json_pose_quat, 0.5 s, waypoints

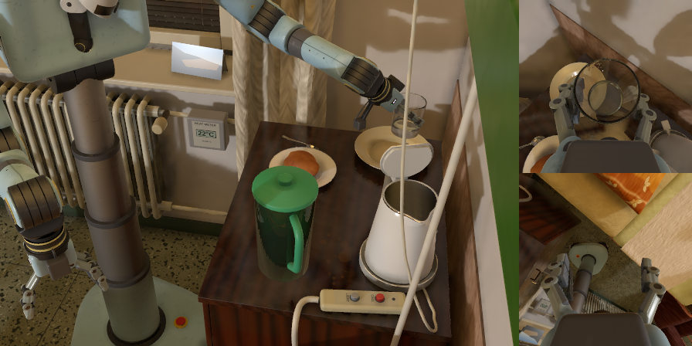R 516 -241 243, 0 0 -100, 0 -100 0, 104. L 411 692 220, 10 72 -69, 99 -12 1, 76. Camera 1264 -321 1075, -65 42 -64, 55 83 -1
{"right": {"position": [0.516, -0.241, 0.243], "rotation": [0.000, -1.000, 0.000, 0.001], "gripper": 0.104}, "left": {"position": [0.411, 0.692, 0.220], "rotation": [0.258, -0.686, -0.610, -0.300], "gripper": 0.076}}

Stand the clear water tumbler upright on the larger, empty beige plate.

{"right": {"position": [0.515, -0.241, 0.243], "rotation": [0.000, -1.000, 0.000, 0.000]}, "left": {"position": [0.324, 0.757, 0.108], "rotation": [0.257, -0.712, -0.572, -0.316], "gripper": 0.062}}
